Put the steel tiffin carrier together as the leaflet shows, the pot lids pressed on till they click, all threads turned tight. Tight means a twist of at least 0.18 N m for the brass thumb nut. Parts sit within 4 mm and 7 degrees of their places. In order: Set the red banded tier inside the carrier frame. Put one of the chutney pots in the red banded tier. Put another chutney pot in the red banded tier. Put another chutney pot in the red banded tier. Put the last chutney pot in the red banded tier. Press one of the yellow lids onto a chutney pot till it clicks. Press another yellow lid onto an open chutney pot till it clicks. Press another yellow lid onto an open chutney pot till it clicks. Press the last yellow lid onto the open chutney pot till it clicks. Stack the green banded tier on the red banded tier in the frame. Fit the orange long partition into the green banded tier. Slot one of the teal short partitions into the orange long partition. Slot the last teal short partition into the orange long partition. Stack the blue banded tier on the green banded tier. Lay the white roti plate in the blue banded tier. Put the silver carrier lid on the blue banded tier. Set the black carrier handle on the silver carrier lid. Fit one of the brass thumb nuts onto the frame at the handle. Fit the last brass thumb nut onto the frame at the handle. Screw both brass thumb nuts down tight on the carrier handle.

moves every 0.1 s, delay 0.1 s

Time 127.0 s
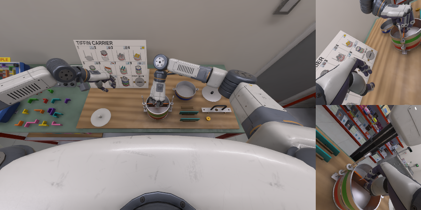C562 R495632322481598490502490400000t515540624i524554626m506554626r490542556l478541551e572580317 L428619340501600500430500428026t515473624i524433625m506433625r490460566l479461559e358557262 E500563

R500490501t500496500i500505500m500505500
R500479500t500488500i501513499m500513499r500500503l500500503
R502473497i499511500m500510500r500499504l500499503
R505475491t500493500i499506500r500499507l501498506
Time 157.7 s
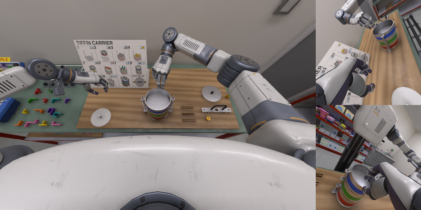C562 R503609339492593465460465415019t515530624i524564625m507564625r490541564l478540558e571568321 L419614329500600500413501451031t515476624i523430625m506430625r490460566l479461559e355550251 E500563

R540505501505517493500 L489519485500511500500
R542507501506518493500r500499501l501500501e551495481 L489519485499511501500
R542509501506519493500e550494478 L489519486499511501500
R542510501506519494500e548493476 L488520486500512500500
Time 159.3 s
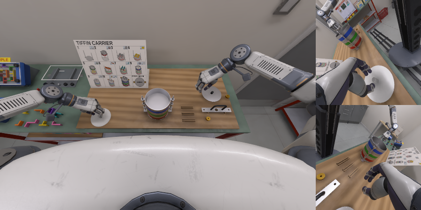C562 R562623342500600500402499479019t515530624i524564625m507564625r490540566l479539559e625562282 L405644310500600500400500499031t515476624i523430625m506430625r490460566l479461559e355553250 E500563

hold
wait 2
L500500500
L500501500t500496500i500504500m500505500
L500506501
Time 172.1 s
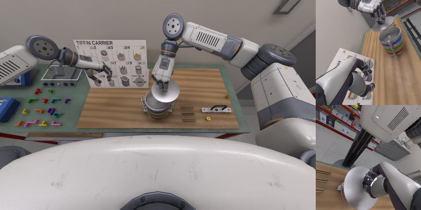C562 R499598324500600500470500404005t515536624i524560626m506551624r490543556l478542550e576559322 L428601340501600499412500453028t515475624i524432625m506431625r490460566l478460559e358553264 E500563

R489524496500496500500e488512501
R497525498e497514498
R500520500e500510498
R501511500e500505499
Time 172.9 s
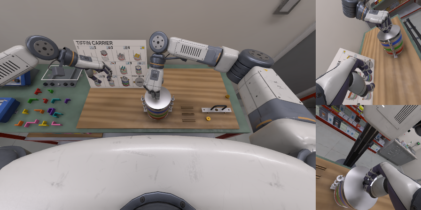C562 R495608323500600500476500403005t515536624i524560626m506551624r490543556l478542550e573564322 L428601340501600499412501453028t515475624i524432625m506431625r490460566l478460559e358553264 E500563

R500502501496500500500
R499505501496500500500
R499507500497500500500
R500508499
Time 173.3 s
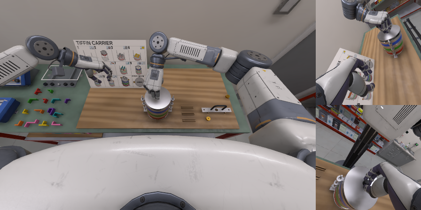C562 R494610323500600496476496403005t515536624i524560626m506551624r490543556l478542550e572565322 L428601340501600499412501453028t515475624i524432625m506431625r490460566l478460559e358553264 E500563

R500508500
R500505500
R500502500t499512496i498489496
hold
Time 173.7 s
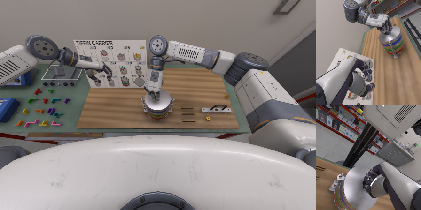C562 R494612323500600495476495403005t515536624i524560626m506551624r490543556l478542550e571567322 L428601340501600499412501453028t515475624i524432625m506431625r490460566l478460559e358553264 E500563

hold
R500502500t500506498i499495498m500499500
Rt501500500i500501500m500500501
Rt500498500i500502500m500502500
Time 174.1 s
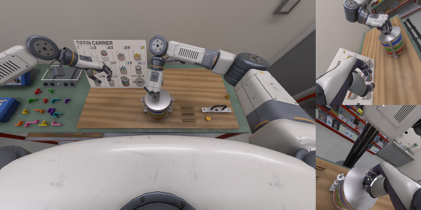C562 R494612323500600495476495403005t515536624i524561626m506552624r490543556l478542550e571567322 L428601340501600499412501453028t515475624i524432625m506431625r490460566l478460559e358553264 E500563

R500500500t500496500i500504500m500504500
R500495500t499489500i500509500m500516500r500499502l500499501
R500490500t499480501i499514500m500525500r500497503l501498505
R500491500t500487500i500509499m500519500r500498506l500499504
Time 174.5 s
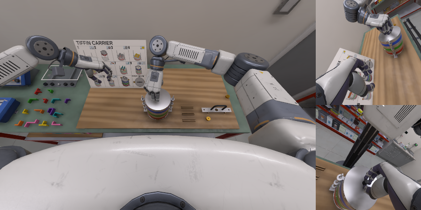C562 R494611323500600495476495403023t515528624i524568626m506563625r490542557l478541551e571566322 L428601340501600499412501453028t515475624i524432625m506431625r490460566l478460559e358553264 E500563

Rt500494500m500507500r500499504l501498504
R500499500m500500501l500499504
Rt500501500r500500502l501499504
Rl500500502
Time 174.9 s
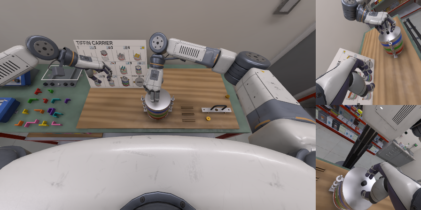C562 R494609323500600495476495403042t515518624i524575625m506575625r490540562l478539557e571566322 L428601340501600499412501453028t515475624i524432625m506431625r490460566l478460559e358553264 E500563

R500498501i500499501r500500502l500500502 L500498500
R500492500r500500502l500500501e500489500 L500491500e500490500
R500483500r500500502e500480500 L500482500e500480500
R500474500r500500502e501472500 L500474500e500472500
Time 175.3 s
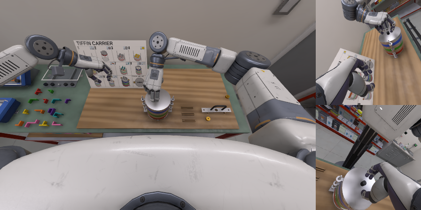C562 R494609323500600495476495403040t515519624i524574626m506575625r490540565l478539559e572566322 L428601340501600499412501453028t515475624i524432625m506431625r490460566l478460559e358554264 E500563

R501471499e501473500 L500472499e500473500
R500470500e500472501 L500470500e500474500
R500473500e500475500 L500473500e500475500
R500479500e500477500 L500479500e500476500
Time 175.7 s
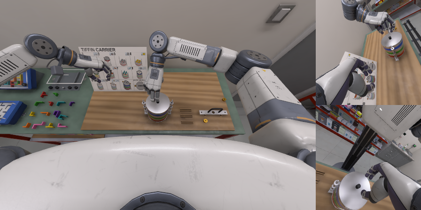C562 R494608323500600495476495403040t515519624i524574626m506575625r490540566l478539559e572564322 L428599340501600500412501453028t515475624i524432625m506431625r490460566l478460559e358552265 E500563

R500488500e500484499 L500488500e500482500
R500496500
hold
hold
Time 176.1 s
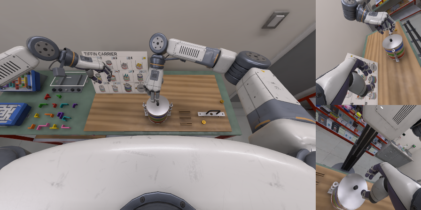C562 R494610323500600495476495403040t515519624i524574626m506575625r490540566l478539559e572565322 L428602340501600499412501453028t515475624i524432625m506431625r490460566l478460559e358553265 E500563

hold
hold
R510503500i500499500m500498500
R522507500500499500500t500504499i499496499m500497499r500500499
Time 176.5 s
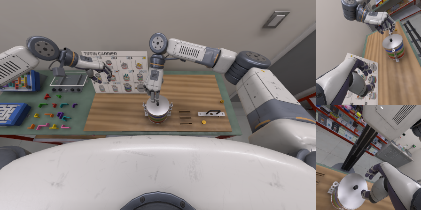C562 R495610323500600495476495403040t515519624i524574626m506574625r490540566l478539559e572565322 L428601340501600499412501453028t515475624i524432625m506431625r490460566l478460559e358553264 E500563

R538513500500497500500t500504501i500497500m500496500r499500500
R549517499501496500500t500504500i500497500m500498500
R556520499501496500500t500501500i500499500m500498500e543503482
R558521499501496500500m500499500e544502479
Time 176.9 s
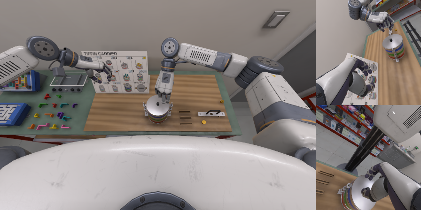C562 R512616323500600496480496402032t515524624i524570625m506571625r490540566l478539560e586568316 L428601340501600499412501453028t515475624i524432625m506431625r490460566l478460559e358553264 E500563

R558521500501496500500e541502477
R557521500501496500500e538501476
R557521499500495500500r501500500e535500475
R557521499500495500500e532500475
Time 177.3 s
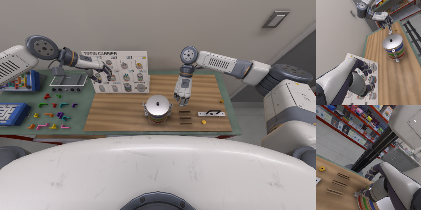C562 R535624323500600497485497401032t515523624i524570625m506570625r490540566l478539560e602568307 L428601340501600499412501453028t515475624i524432625m506431625r490460566l478460559e358553264 E500563

R557522500501496500500e530499474
R556523500501496499500e528497475
R556522500501496499500
R557523499501495499500
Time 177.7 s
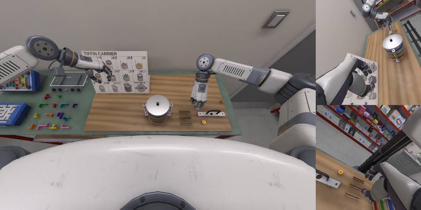C562 R556633323500600498491498400032t515523624i524570625m506570625r491540566l478539560e613567297 L428601340501600499412501453028t515475624i524432625m506431625r490460566l478460559e358553264 E500563

R557523500501496500500
R556524500501496500500
R554526500501496500500
R550527499501496499500
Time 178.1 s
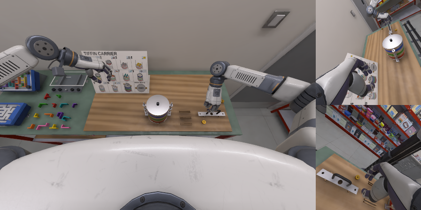C562 R578642323500600499497499400032t515523624i524570625m506570625r491540566l478539560e620567288 L428601340501600499412501453028t515475624i524432625m506431625r490460566l478460559e358553264 E500563

R538524499500497499500
R526519500500498500500
R512511501
hold
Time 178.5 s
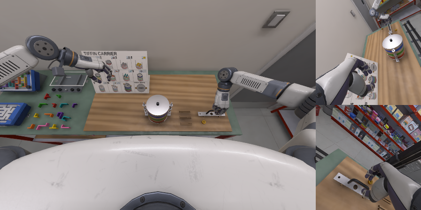C562 R590650323500600499500499400032t515523624i524570625m506570625r491540566l478539560e621568286 L428601340501600499412501453028t515475624i524432625m506431625r490460566l478460559e358553264 E500563

R500500500501500499500
hold
hold
hold
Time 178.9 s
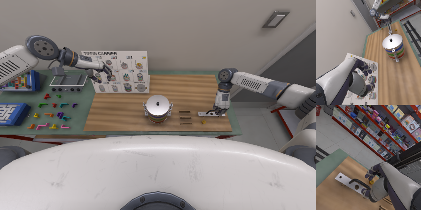C562 R590650323500600500500500400032t515523624i524570625m506570625r491540566l478539560e622568285 L428601340501600499412501453028t515475624i524432625m506431625r490460566l478460559e358553264 E500563

R500505500t500504500i500496500m500495500
R501510500e497501504
R501514500i500496500m500495500
R500513500t500503500i500495500m500495500
Rm500495500
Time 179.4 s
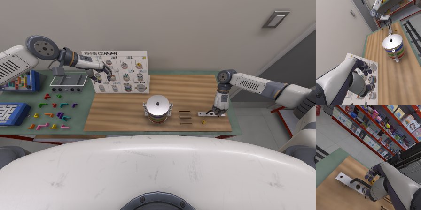C562 R590654323500600500500500400023t515527624i524565625m506565625r491540566l478539560e620569286 L428601340501600499412501453028t515475624i524432625m506431625r490460566l478460559e358553264 E500563

R500503500t500503500i500495500m500495500
Rt500503500i500495500m500495500
Rt500503500i500495500m500496500
Rt500503500i500496500m500497500
